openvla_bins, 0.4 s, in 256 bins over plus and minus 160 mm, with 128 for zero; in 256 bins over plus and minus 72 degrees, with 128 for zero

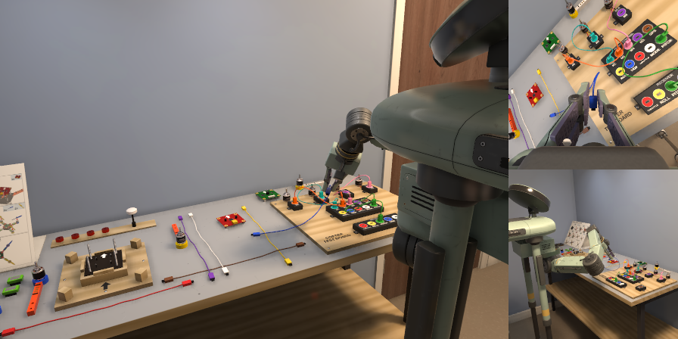R 232 47 1056, -13 64 76, 93 35 -14, 12. Base. Camera 539, -5 -95 -31

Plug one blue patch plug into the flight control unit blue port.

177 157 145 142 89 88 22 128 128 128
